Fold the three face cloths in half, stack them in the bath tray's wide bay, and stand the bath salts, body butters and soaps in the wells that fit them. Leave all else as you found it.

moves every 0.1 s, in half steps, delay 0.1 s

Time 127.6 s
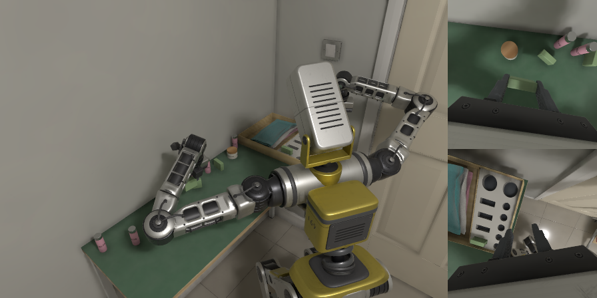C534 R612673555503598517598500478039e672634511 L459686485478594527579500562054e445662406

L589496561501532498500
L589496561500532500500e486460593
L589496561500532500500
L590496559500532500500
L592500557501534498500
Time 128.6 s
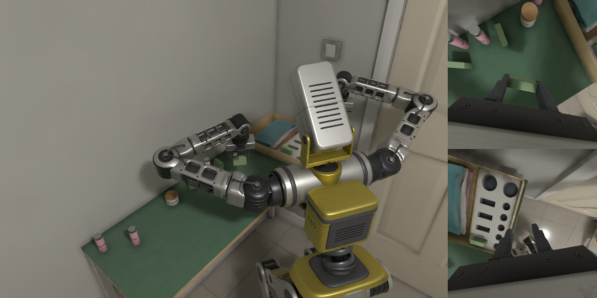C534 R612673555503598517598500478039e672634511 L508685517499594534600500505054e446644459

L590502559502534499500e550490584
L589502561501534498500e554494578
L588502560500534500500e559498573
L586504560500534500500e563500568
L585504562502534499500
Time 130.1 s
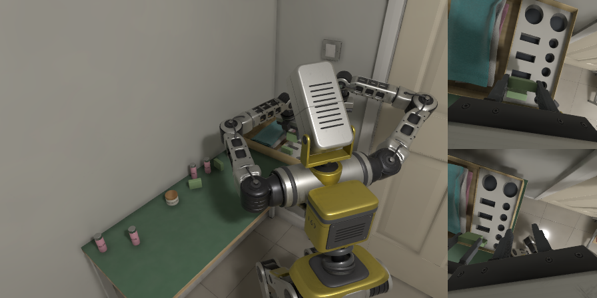C534 R612673555503598517598500478039e672634511 L570691563523594526575500434054e499646505

L504534507
L501528502
L498520499
L498510499
hold
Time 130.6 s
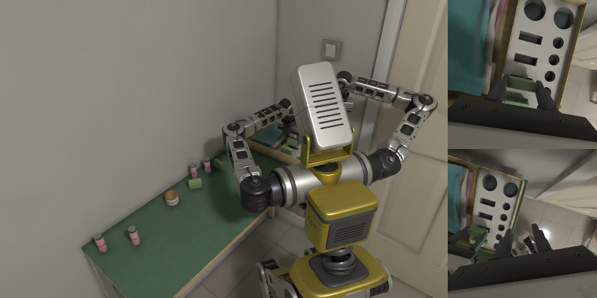C534 R612673555503598517598500478039e672634511 L571698564523594526574500433054e501651506

L500502500
hold
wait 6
L502500501500502500500
L502504501
L502508501
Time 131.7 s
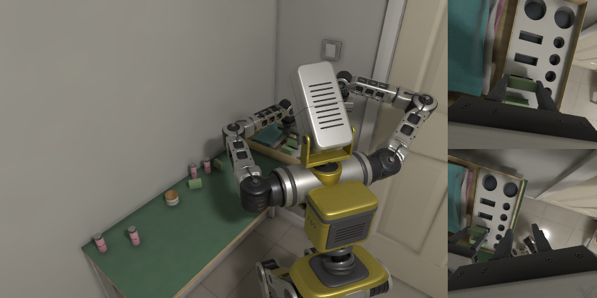C534 R612673555503598517598500478039e672634511 L571699564524594525574500433054e501651506

L500510500
L500510500
L498508501
L499508502
L500508500
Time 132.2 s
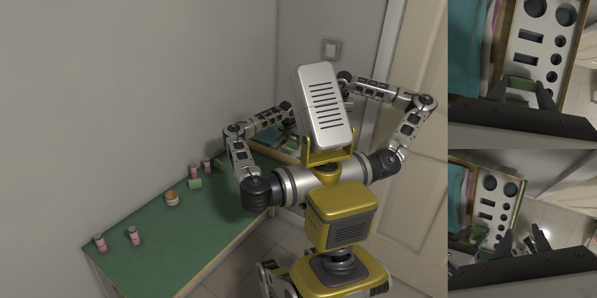C534 R612673555503598517598500478039e672634511 L572701564524594525574500432054e501653507

L501510498
L500510500
L500510500
L500508500
hold
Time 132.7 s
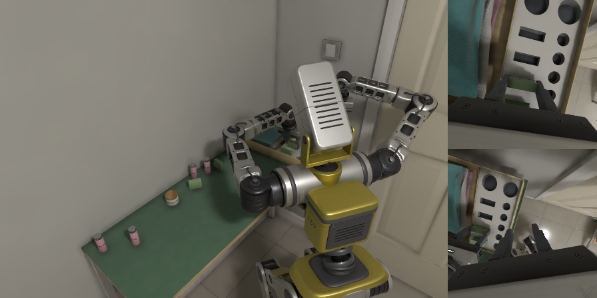C534 R612673555503598517598500478039e672634511 L572704564524594525574500432054e501654507

hold
L500500500
hold
L500500500500500500510
L500500500500500500508
hold
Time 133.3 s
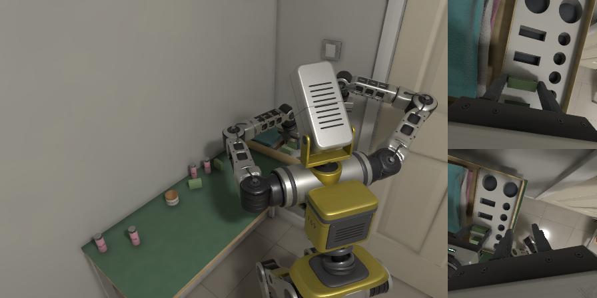C534 R612673555503598517598500478039e672634511 L571704564524594525574500432064e501654507

hold
hold
L500494500
L499486498
L497472495
L495462495
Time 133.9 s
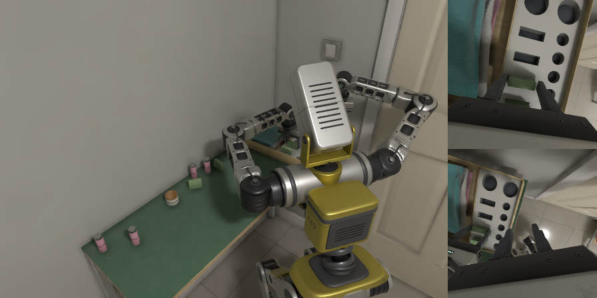C534 R612673555503598517598500478039e672634511 L571702564524594525574500432062e501654507

L495460497e491474494
L495466497
L497480497
hold
hold
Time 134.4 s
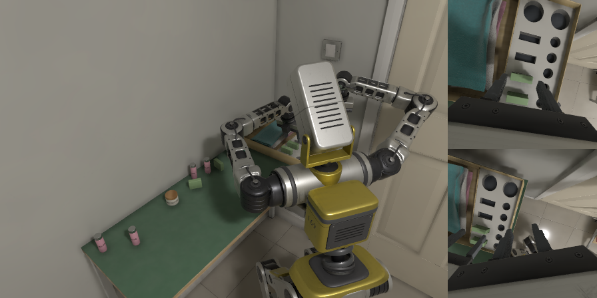C534 R612673555503598517598500478039e672634511 L570694563524594525574500432062e500649506

hold
L495500495500498500500
L488496489500494500497
L478490482500488500500
L467486475500484500496
L453480465500478500500
L441476456500472500500
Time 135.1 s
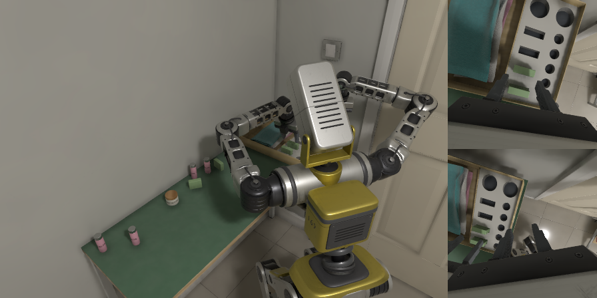C534 R612673555503598517598500478039e672634511 L566692559522594527579500439057e494647504

L432474451500466500500e434470466
L426476452498464499494
L424480451498464501500
L422482452498466501500
L419486454499466502500
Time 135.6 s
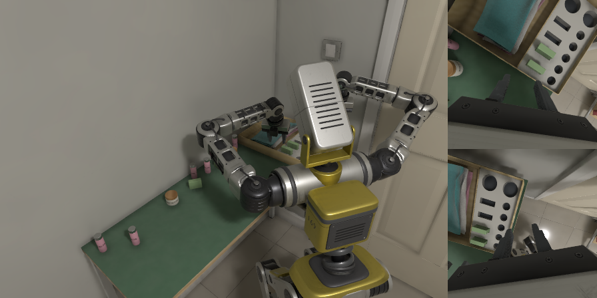C534 R612673555503598517598501478039e672634511 L547686547512594533594500465051e477641495

L415490453500464500497
L411492452498464499500e439488441
L407492453498466499500
L402494456498466501500
L400496457499468502500
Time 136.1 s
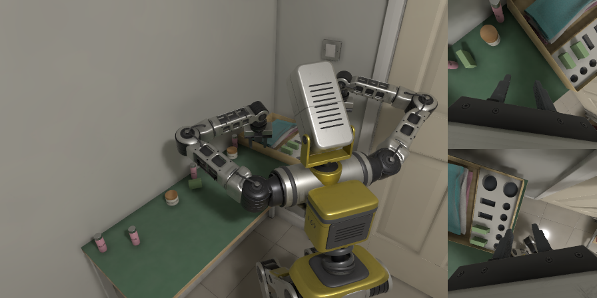C534 R612673555503598517598501478039e672634511 L524683534502594535600499497048e460639480

L399494459500468500500
L399494461500468500497
L398496465498468501500
L399496467498468501500e468516425
L397496473500466500500e476512427
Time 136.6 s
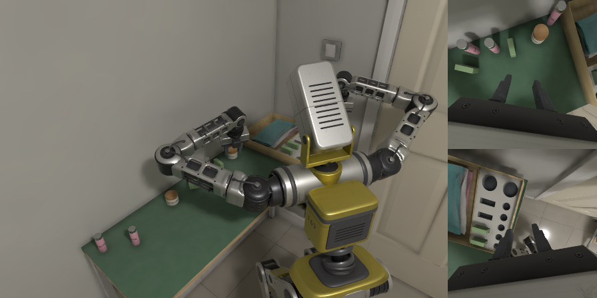C534 R612673555503598517598501478039e672634511 L496682523491594533596499527045e447643459

L398496479500464500497
L406498488499464502500
L417500495499466502500
L431498504499468502500
L443500512500472500500
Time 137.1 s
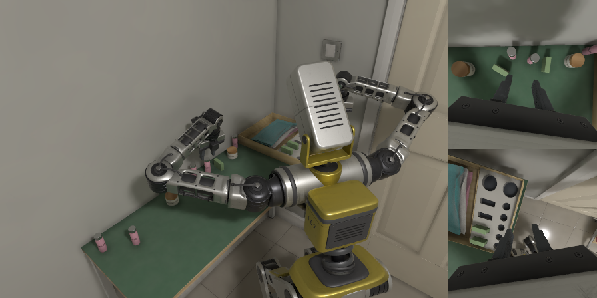C534 R612673555503598517598501478039e672634511 L471681518481594529582500557042e442647445

L458508520500480500500
L467518522500486500500
L475528523
L481536518
L486532513
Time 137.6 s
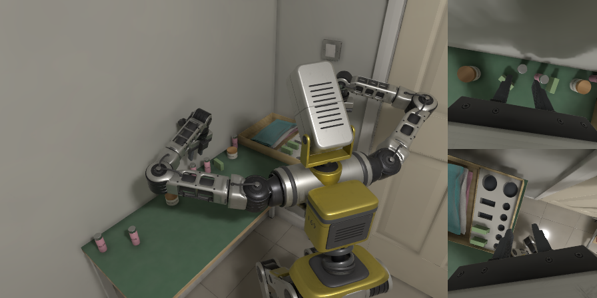C534 R612673555503598517598500478039e672634511 L459684523477594525572499570042e442649446

L491526510
L494516509
L497510505
L499504502
hold
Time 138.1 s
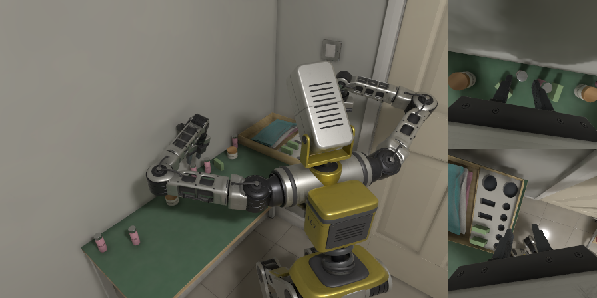C534 R612673555503598517598500478039e672634511 L457691526477594525572500570042e442650446

L500500500
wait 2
L498504501
L497512503
L495522505499498502500
L492530506
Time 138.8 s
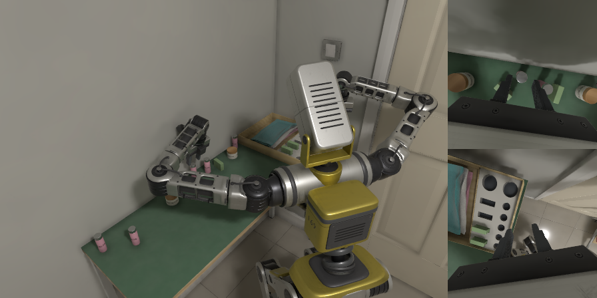C534 R612673555503598517598500478039e672634511 L456692526476594525572500570042e442651446

L494532507
L495530505e500502500
L497526503
L498518501
L499512502
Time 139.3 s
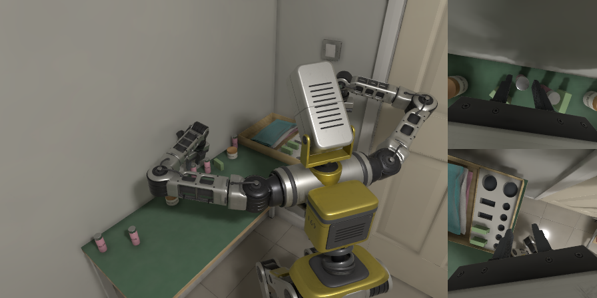C534 R612673555503598517598500478039e672634511 L455700527476594524571500570042e442652447

L500508500
L500504500
hold
L500500500500500500494
hold
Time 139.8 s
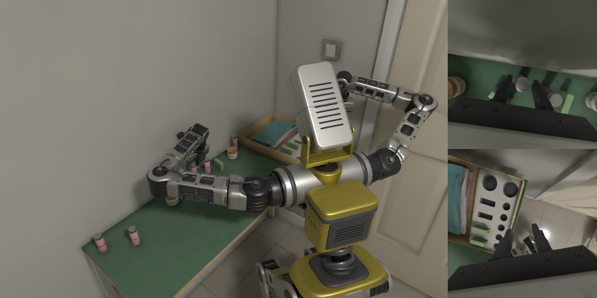C534 R612673555503598517598500478039e672634511 L455702527476594524571500570042e442653447

hold
L500500500500500500494
hold
L500500500500500500494
hold
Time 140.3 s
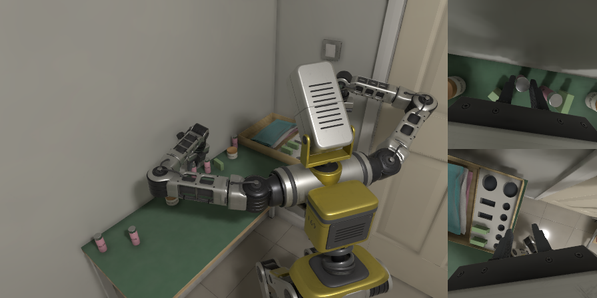C534 R612673555503598517598500478039e672634511 L455702527476594524571500570026e442653447

L500500500500500500494
hold
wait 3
L500492500
L500484500
L502468499
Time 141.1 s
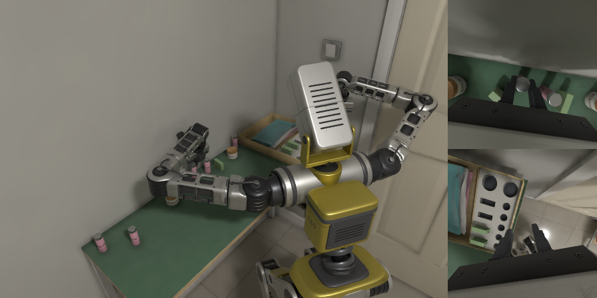C534 R612673555503598517598500478039e672634511 L455701527476594524571500570025e442653447

L507456496
L522444487500504500500
L539438479500508500500
L559446474500512500500
L577458475498516499500
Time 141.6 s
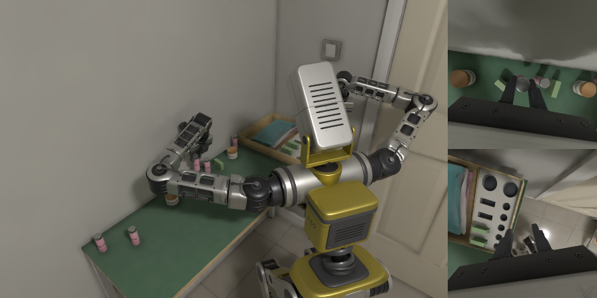C534 R612673555503598517598500478039e672634511 L461687524476594526574500567025e442650447

L589470484498524499500e507478520
L597478494500532500500e511474530
L600486504500532500500e515476543
L602488512501532498500e521476553
L603490519499532498500e527474561
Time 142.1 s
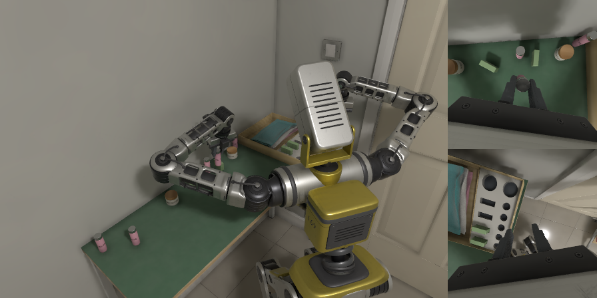C534 R612673555503598517598500478039e672634511 L486681522483594530588501547025e445644454

L602492521500530500500
L602496521500530500500
L602498521501532498500
L600498522501530498500
L600500522501528498500e552482561
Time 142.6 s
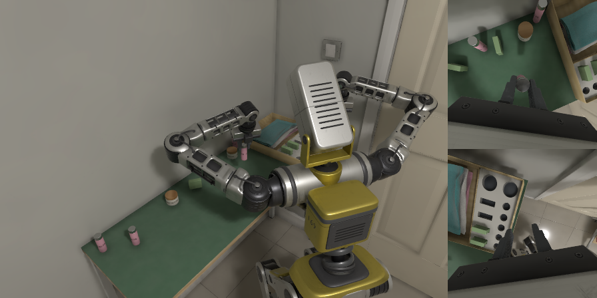C534 R612673555503598517598500478039e672634511 L514679527493594534598500519025e454638472

L602500523500526500500
L602500523500526500500
L602502523501526498500
L599502524501526498500
L598504528502526501500
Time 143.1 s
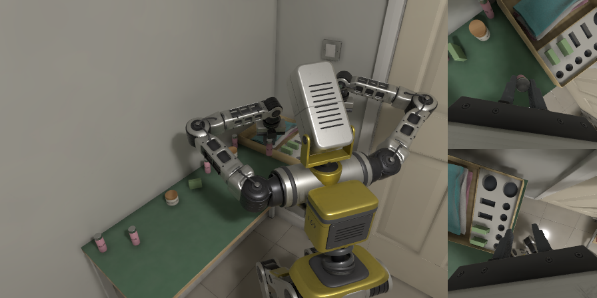C534 R612673555503598517598500478039e672634511 L541679533502594534600500495025e471635489

L597504532502526501500e576498543
L596504536501526498500e575498536
L595504539501526498500
L590504542501524498500
L581504544500520500500
